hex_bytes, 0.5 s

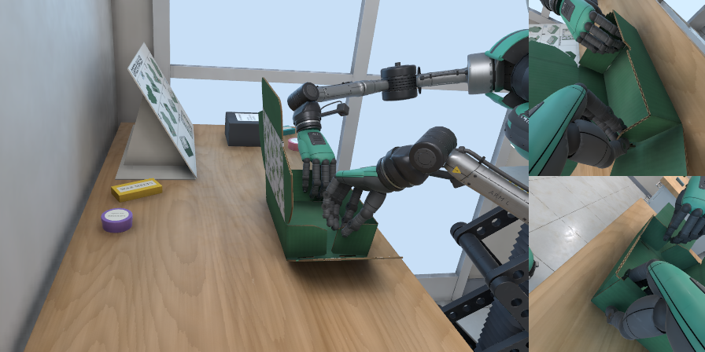R 163 426 904, 3 100 -6, 31 -7 -95, 15, tips 18 45 122, 21 76 127, 3 74 127, -14 71 123, -29 64 110. L 174 385 669, -34 93 -11, 33 1 -94, 2, tips 15 -35 124, 21 -52 126, 3 -53 125, -12 -51 120, -28 -50 109. Base. Camera 454, 3 41 91, 100 -8 0

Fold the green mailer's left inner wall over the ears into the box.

8387D38027F87F885DFFF7EA7E980F7FD7DB7FC7FC7FF7F47FA7D37FF80D8088017ACA0C55BA45A1F67B8537FF91B8077FA6DE7F180D6E08007FF6C28108056B380E800800800
